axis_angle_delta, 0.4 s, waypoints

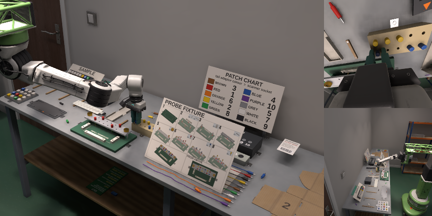R 813 -254 58, 0 0 -100, 1 -100 0, 21. Base. Camera -480 -1333 1079, 71 50 -49, 59 -81 3

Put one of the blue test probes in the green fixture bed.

position: 0.0 0.0 0.0; rotation: -0.45 -0.01 -0.89 0.4; gripper: 0.2
base: 0.0 0.0 0.0
